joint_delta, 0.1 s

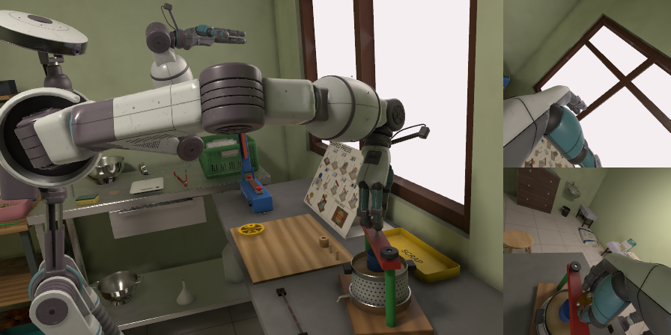R joints 112 48 -118 69 97 -111 165, 688 -525 239, 1 2 -100, -85 -52 -2, 32, tips 22 32 153, 33 84 155, 9 84 154. L joints 74 16 -16 134 17 -110 112, 610 95 720, 71 -68 -17, -69 -72 3, 119, tips 21 14 152, 30 -130 154, 6 -130 154. Torso joints 556. Base. Camera 109 -1245 631, 35 90 -26, 92 -38 -11

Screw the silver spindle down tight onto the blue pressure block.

R525524487580413534375501t500500500i500500500m500500500 L501500500501500498500500t500500500i500500500m500500500 B500500500
